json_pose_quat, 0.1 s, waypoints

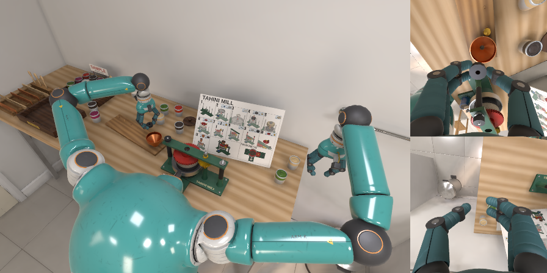R 399 -450 312, 0 0 -100, -15 99 -1, 27, tips 0 -23 146, 12 21 146, -12 22 147. L 429 298 183, 1 0 -100, 92 -39 1, 23, tips 0 21 145, 12 -19 146, -12 -20 147. Base. Camera -187 -289 926, 64 30 -71, 45 -89 3
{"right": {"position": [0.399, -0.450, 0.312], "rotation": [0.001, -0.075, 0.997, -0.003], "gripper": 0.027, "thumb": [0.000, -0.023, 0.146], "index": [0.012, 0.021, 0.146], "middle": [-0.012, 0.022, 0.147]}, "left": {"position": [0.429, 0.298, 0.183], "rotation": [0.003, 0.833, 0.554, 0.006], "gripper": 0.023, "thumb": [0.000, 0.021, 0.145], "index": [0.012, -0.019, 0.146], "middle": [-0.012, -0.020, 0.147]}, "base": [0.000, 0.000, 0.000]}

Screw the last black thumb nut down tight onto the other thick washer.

{"right": {"position": [0.399, -0.449, 0.312], "rotation": [0.005, -0.078, 0.997, -0.004]}, "left": {"position": [0.416, 0.199, 0.219], "rotation": [0.004, 0.707, 0.707, 0.001], "gripper": 0.008, "thumb": [0.000, 0.012, 0.142], "index": [0.012, -0.012, 0.144], "middle": [-0.012, -0.013, 0.145]}}
